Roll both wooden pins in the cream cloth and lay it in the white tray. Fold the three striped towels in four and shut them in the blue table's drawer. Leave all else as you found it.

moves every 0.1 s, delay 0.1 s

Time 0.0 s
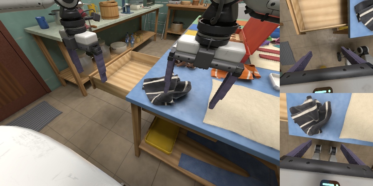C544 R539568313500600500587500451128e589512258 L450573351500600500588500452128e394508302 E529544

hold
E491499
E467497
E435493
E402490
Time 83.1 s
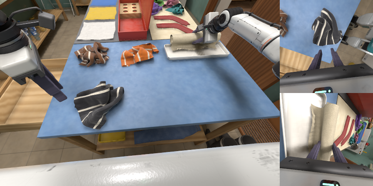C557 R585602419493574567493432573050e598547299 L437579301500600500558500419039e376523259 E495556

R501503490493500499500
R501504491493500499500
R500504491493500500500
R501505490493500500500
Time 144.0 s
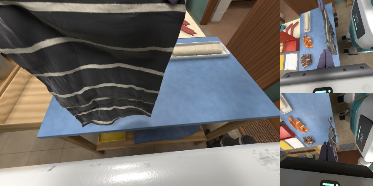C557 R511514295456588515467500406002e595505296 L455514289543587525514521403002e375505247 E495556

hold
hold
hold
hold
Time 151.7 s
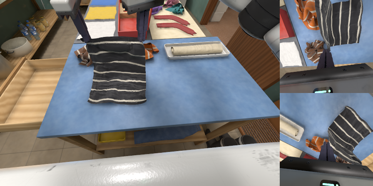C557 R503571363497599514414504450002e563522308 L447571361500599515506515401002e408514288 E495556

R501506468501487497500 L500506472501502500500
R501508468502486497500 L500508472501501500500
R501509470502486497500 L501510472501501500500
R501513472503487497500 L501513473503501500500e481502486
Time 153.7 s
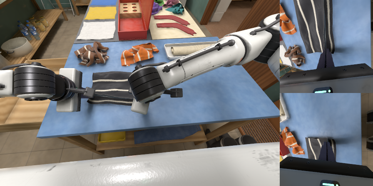C557 R504607317499588547475545414002e575536308 L448607318500588547501547412002e378531264 E495556

L500500500
hold
R500500500
R500502497501500499500 L499502497
R500504495 L499505495
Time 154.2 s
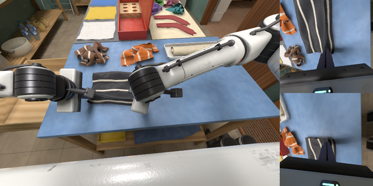C557 R504607317499589546475545414002e575536308 L448607317500588547501547412002e378531264 E495556

R499505494 L499506494
R499505495 L499505494
R500503497
hold
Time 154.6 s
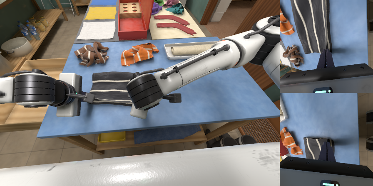C557 R504609314500588547475546415002e573538309 L447609315500588547501547412003e377532264 E495556

L500501499
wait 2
R500500498500500500510 L500500498500500500505
R500499497500500500512 L500499497500500500511
R500498496 L500499496
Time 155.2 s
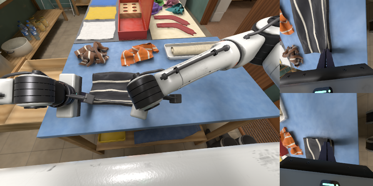C557 R504609314500588547475545414002e573538309 L447609314500588547501547412003e377533263 E495556

R500498496 L500498497
hold
hold
L500500500
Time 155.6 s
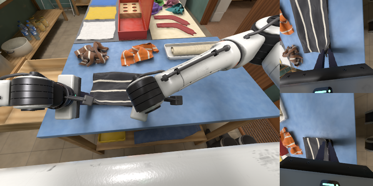C557 R504609312500588547475546414014e573538309 L447609313500588547501547412014e377532263 E495556

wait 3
R500499496498501501503 L500499495498500500503e500494500
R500497491496502501504 L500498491496499500504
R501496488495502501500 L500496489495499499500
R501496488494503501506 L499496488494499499506
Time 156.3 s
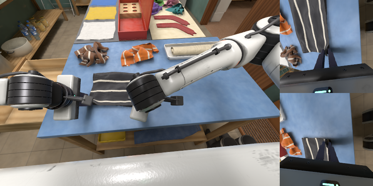C557 R504608310500590543473542413014e573538309 L447608310499590543502543410017e377531263 E495556

R502495489493504502500 L498495489493498500500
R502494492493505502500 L498494491493498500500
R503492495492506502500 L496492494493498499500
R504489498492508502504 L493489497493497499504
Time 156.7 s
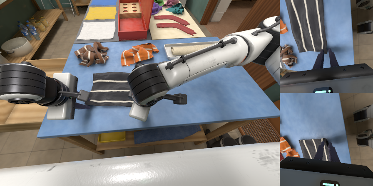C557 R505606305500594534466532411020e575538308 L446606306499594534504534406020e376529262 E495556

R507486501493510503500 L491486498492495499500
R511484502492511503500 L488485497492495499500
R513482502492513503500 L486483496492494499500
R514482503492515502504 L484482496492493499504
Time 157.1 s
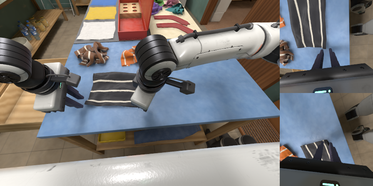C557 R509598306500598520449517416024e583535306 L441598304499598521513521403024e374525257 E495556

R514483504492515502500 L484482497493493498500
R514485505493515503500 L484483497494494499500
R512488505495516502500 L485485497494494499500
R510492505497516501503 L486487498495493499500
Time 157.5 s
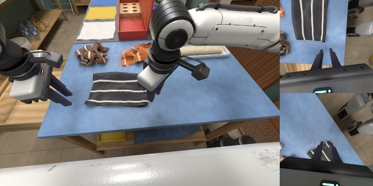C557 R515591308500599510429507429028e590534304 L434591303500599511523511403028e372523253 E495556

R508495507498515501500 L485490499496493500500
R507498509498515501500 L485491501497492500503
R506499511498517501500 L486492502498492500500
R505499512498518501500e503497499 L485493503498491500500e499500496
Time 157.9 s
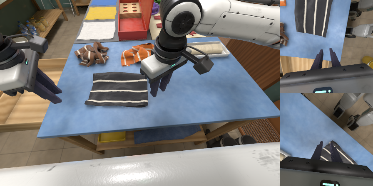C557 R519590312500600507414503449031e593533303 L428587303500600506534506406028e371523250 E495556

R504499513498518500500 L485494505497491500500e499497497
R504499515498518500503 L485494506497491500500e500495498
R503499515498517501500 L485494507498491500500
R503499514498516501500 L486495507499491500500
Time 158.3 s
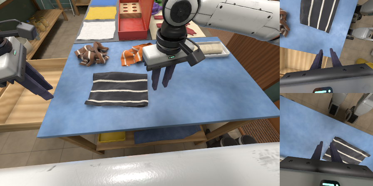C557 R520589318500600503403501474031e593532303 L421584305500600502547502412031e371522248 E495556

R503500513498515500500 L487495506499492500500
R503500512499513500500 L489496506499493500500
R502500510499511500500 L491497505499495500500
R501499507499508501500 L493498503499496500500
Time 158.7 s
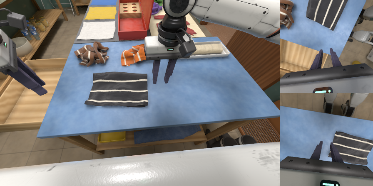C557 R522589323500600500400500495034e593533303 L416582308501600501556500417031e370522248 E495556

R500500504500504501500
hold
R501500500 L500500500
hold
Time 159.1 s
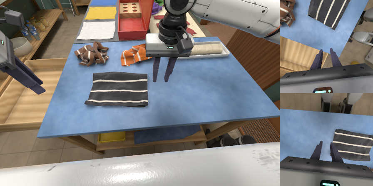C557 R522589324499600500400499498034e593533303 L415581308501600500558500419031e370522248 E495556

R501500500500501499500 L501500501
R505499503500504499500 L509501502500497500500
R511498506500507500500 L518503504500494500500
R516498509500510501500 L526504506500492501500
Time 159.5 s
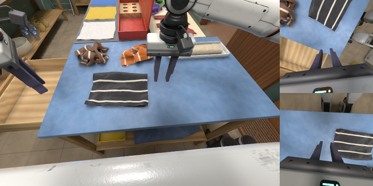C557 R524588326500600500400500504034e595533302 L419582309500600500562500421031e372521251 E495556

R520497511500512500503 L531504507500490500500
R522497513500514500500 L535505508500489500500
R524496514500515500500 L538506509500488500500e519491528
R527496515500516500500 L542506510500486499500e522490529
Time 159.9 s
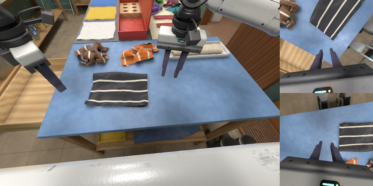C557 R534587331500600500403500525037e601533299 L434584313500600500574500433031e379518263 E495556

R528496515500517500500 L544506510500485499500
R528496515500518500500 L546507510500485500500
R529496516500518500500e513496491 L547507510501485500500
R529496516500518499500e511496492 L547507510501485499500
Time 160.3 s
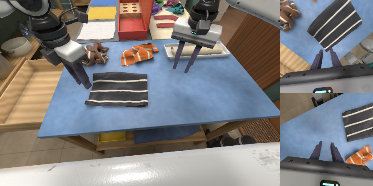C557 R545586337499600500412500547037e606532296 L452587317499600500586500449031e388516274 E495556

R528496515500517499503e509496493 L547508511500485499500
R526497514500516500500 L546509510500485499500
R524497513501515500500 L545509510501485500500e538499521
R522496512501514499500 L542509510501486500500e537499518
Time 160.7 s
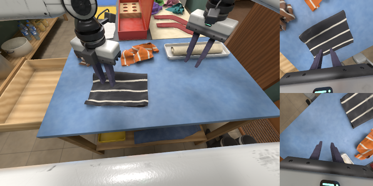C557 R557584344499600500427500568037e610530293 L473591321500600500596500471031e404516286 E495556

R520497511500512499500 L539509509500488499500e535502515
R515498509500509500500 L534510508500490499500
R511499506500507500500 L530510507501491500500
R506499503 L526510506501492500500
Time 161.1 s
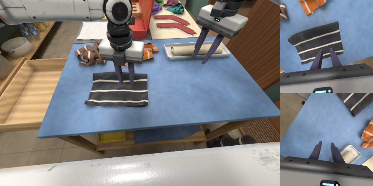C557 R565583348500600500440500580040e612530291 L489595325500600499599500488031e421516293 E495556

L521511505501494499500
L516514504500495499500
L514516503500496499500
L512518502
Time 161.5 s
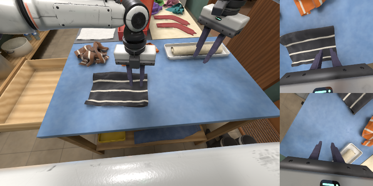C557 R566583349500600500441500581040e612530291 L498601327500600500600500498031e430520296 E495556

L510519502501498500500
L508518502
L505516501500499500500e506506501
L502513501
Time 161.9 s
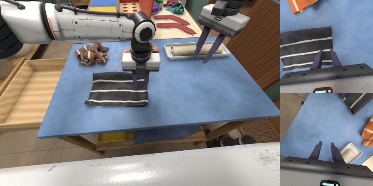C557 R566583349500600500441500581040e612530291 L502609328500600500600500500031e435525297 E495556

L501510500
L500508500
R500500500500501500500 L500506500
hold
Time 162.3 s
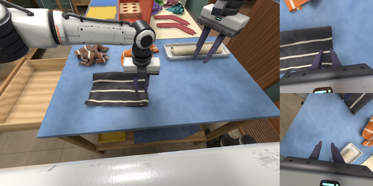C557 R566582349500600500441500581040e612530291 L503613328500600500600500501031e437527298 E495556

hold
hold
L498502500500500500493
L497502500500500500490
L495502500500500500490
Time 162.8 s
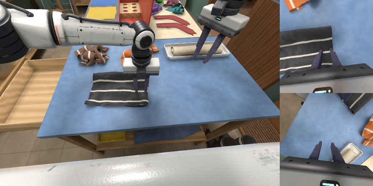C557 R566582349500600500442500581040e612530291 L502613328501600500600499501031e436527298 E495556

L494502500
L493502500500500501490
L494502499499500501490
L495502499499500501490
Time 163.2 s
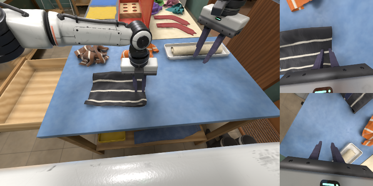C557 R566583349500600500442500581040e612530291 L500613328501600501600499501021e434527298 E495556

L496502500500500501490
L497502500500500501494
L498502500500500500494
L498502500500500500494
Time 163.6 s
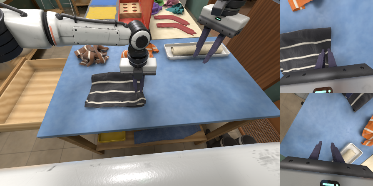C557 R566582349500600500442500581040e612530291 L500613328500600500600500501012e434527298 E495556

hold
L499502499499500501495
hold
hold
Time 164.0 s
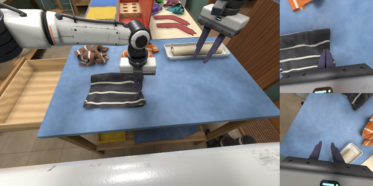C557 R566582349500600500442500581040e612530291 L500613329500600500600500501002e433527298 E495556

hold
L497495499500500500500
L495487499
L495480500
L495478500
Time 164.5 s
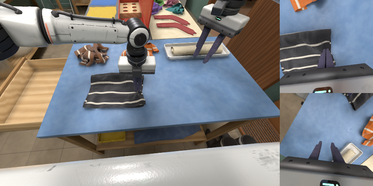C557 R566583349500600500442500581040e612530291 L498610328500600500600500501002e432526297 E495556

L495481500e497487498
L496485500
L498491499
hold
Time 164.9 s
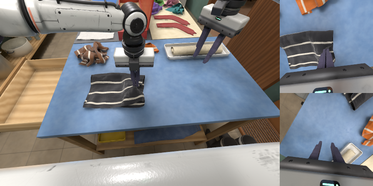C557 R566582349500600500442500581040e612530291 L496601328500600500600500501002e430520296 E495556

hold
hold
hold
L501507500
L501513500
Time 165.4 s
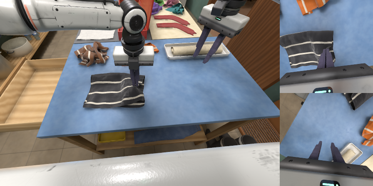C557 R566583349500600500442500581040e612530291 L496601328500600500600500501002e430520296 E495556

L502517500
L503518500
L503516499
L502511500500500500510
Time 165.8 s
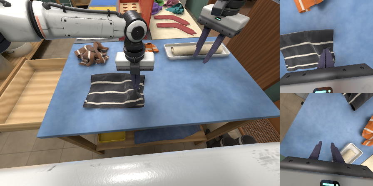C557 R566583349500600500442500581040e612530291 L497608328500600500600500501002e431524297 E495556

L503506500500500500508
L504502500500500501518
L504500500
L504499500500500501518
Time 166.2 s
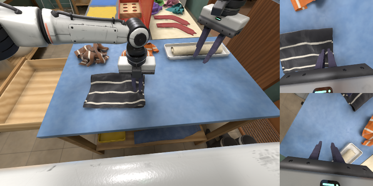C557 R566583349500600500442500581040e612530291 L499611328499600500600501501012e433526297 E495556

L504499500500500502500
L505498500500500502522
L505497500500500503500
L504495500500500503507
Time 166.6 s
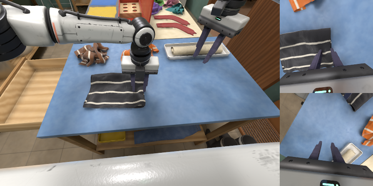C557 R566583349500600500442500581040e612530291 L500611328497600500600503501037e436526298 E495556

L504494500500500503500
L503495500501500502500
L502497500
hold
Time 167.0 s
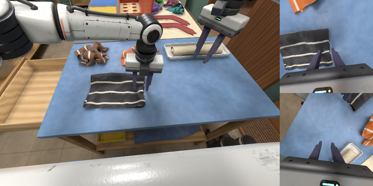C557 R566583349500600500442500581040e612530291 L502609328493600500600507501044e440525298 E495556

hold
hold
L499503500
L499507500
L499509500500500499500e501502501
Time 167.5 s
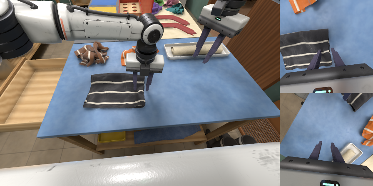C557 R566583349500600500442500581040e612530291 L502609328493600500600507501044e440525298 E495556

L499510500
L499508501500500499500
L500507500
L500504500
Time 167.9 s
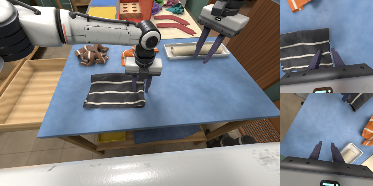C557 R566583349500600500442500581040e612530291 L502613328494600500600506501044e440526298 E495556

L500502500
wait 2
L500502500500500500490
L500502500500500501480
L500502500500500502500
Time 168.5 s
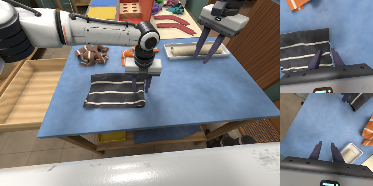C557 R566583349500600500442500581040e612530291 L502613328494600500600506501044e440527298 E495556

L500502500500500503473
L499502500500500503500
L499502500500500503493
L499502500500500503493
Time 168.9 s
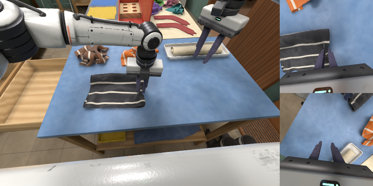C557 R566583349500600500442500581040e612530291 L502613328491600500600509501015e442527298 E495556

L499502500500500502494
L499502500500500501494
L499502500500500500494
hold
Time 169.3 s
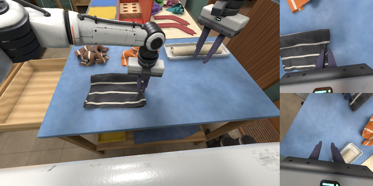C557 R566583349500600500442500581040e612530291 L502613328489599500599511501011e444527298 E495556

hold
hold
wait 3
L497496500
L495489500500500499500
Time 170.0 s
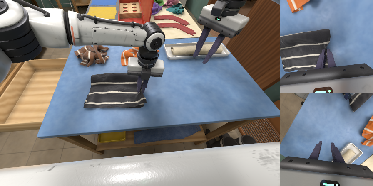C557 R566583349500600500442500581040e612530291 L502613328489599500599511501009e444527298 E495556

L494483500
L493480500499500499500
L493478500499500498500
L493479500500500498500
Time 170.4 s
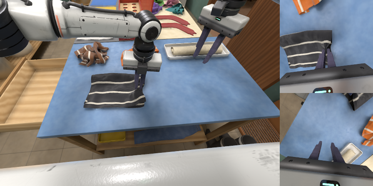C557 R566583349500600500442500581040e612530291 L499606328491600500600509501008e439523298 E495556

L494483500e492488497
L496487500e495489497
L498493500
hold
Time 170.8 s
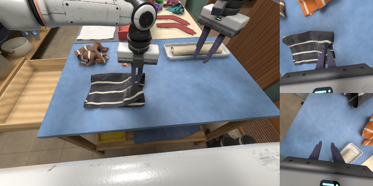C557 R566583349500600500442500581040e612530291 L497598328493600500600507501008e435518296 E495556

hold
hold
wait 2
L502505500500500499500
L504511500
